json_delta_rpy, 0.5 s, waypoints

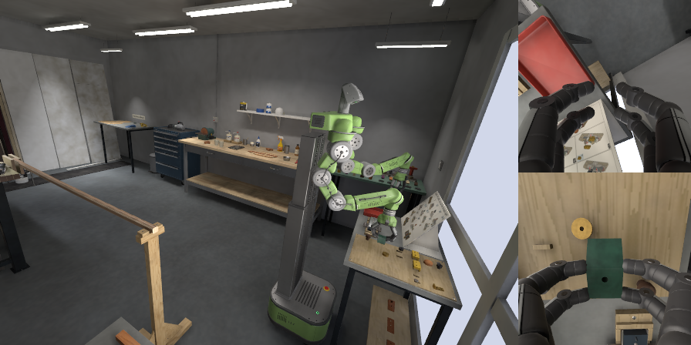R 390 -97 57, 0 -14 -99, -100 1 0, 33, tips 18 -24 131, 18 25 130, -18 25 130, -18 -24 130. L 441 476 176, 0 0 -100, 54 84 0, 26, tips 18 21 146, 18 -21 147, -18 -21 147, -18 21 147. Base. Camera 278 -1432 766, -44 84 -32, 87 49 8

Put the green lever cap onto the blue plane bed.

{"right": {"position": {"x": -40.4, "y": 188.1, "z": 14.9}, "rotation": {"roll": 6.2, "pitch": -0.1, "yaw": 0.0}, "grip": 0.14, "thumb": {"thumb_x": 0.1, "thumb_y": 13.4, "thumb_z": -6.7}, "index": {"index_x": 0.0, "index_y": -21.2, "index_z": -10.7}, "middle": {"middle_x": 0.0, "middle_y": -20.2, "middle_z": -9.2}, "ring": {"ring_x": 0.0, "ring_y": 18.6, "ring_z": -9.0}}, "left": {"position": {"x": -0.1, "y": 0.2, "z": -0.1}, "thumb": {"thumb_x": 0.0, "thumb_y": 0.1, "thumb_z": 0.0}, "index": {"index_x": 0.0, "index_y": -0.4, "index_z": 0.1}, "middle": {"middle_x": 0.0, "middle_y": -0.4, "middle_z": 0.1}, "ring": {"ring_x": 0.0, "ring_y": 0.3, "ring_z": 0.1}}, "base": {"forward": -0.1, "left": 0.0, "turn_left": 0.0}}
